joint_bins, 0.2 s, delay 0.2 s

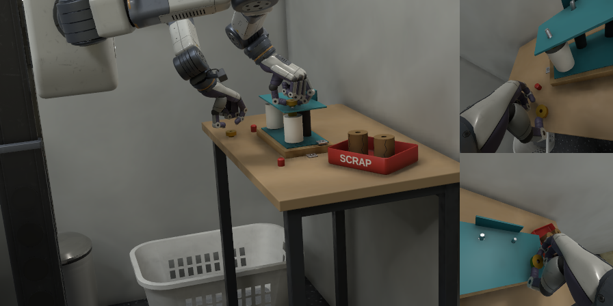R joints 98 17 -115 103 -120 85 -57, 546 -55 116, 0 0 -100, 86 -51 0, 12, tips 17 28 106, 18 65 107, 6 44 67, -10 40 59, -21 40 53. L joints 87 39 -124 127 34 -86 131, 438 177 26, 0 0 -100, -89 -47 0, 22, tips 16 -21 106, 17 -72 108, 6 -44 74, -10 -40 66, -21 -39 60. Torso joints 698. Base. Camera -4 -1795 540, 21 94 -28, 97 -24 -8

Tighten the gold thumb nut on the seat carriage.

123 114 134 91 164 151 177 0 128 128 128 129 128 128 128 129 127 127 129 127 128 128 127 130 129 129 130 130 127 127 58 128 128 128 128 128 128 128 128 128 128 128 128 128 128 128 125 128 128 128
